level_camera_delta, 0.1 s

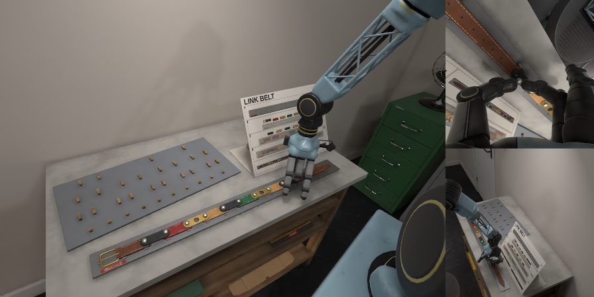R 298 590 663, -1 100 -5, -22 -5 -97, 6, tips 0 -17 158, 30 98 175, 0 13 160, -30 95 176. Camera 633, 3 59 81, 100 -6 0

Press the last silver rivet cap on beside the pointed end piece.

R505509504500500499494t500505497i500500500m500493497r500500500
